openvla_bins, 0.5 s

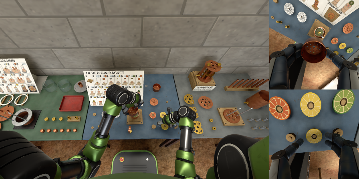R 220 253 862, 1 53 85, 100 -1 -1, 58, tips 0 -38 146, 12 37 147, -12 37 147. L -12 116 717, -2 53 85, 90 -37 25, 59, tips 0 38 145, 12 -37 146, -12 -38 147. Base. Head 0 58. Camera 912, 0 -53 -85

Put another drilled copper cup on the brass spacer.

128 128 128 128 128 128 122 128 127 128 128 129 128 128 129 128 135 111 142 128 128 128 88 128 128 128 128 128 128 128 128 128 128 128 128 128 128
